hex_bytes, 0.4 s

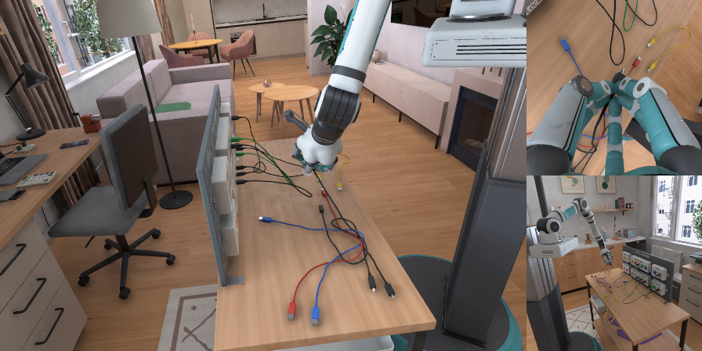R 91 388 745, -13 78 62, 98 20 -6, 9, tips 0 -12 146, 10 -4 146, 7 10 145, -7 11 146, -12 -6 146. Base. Camera 1410, -4 48 87, 100 9 0

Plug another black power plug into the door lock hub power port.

6716D880BA7978256DFFF800800800800800800800800800800800800800800800800800800
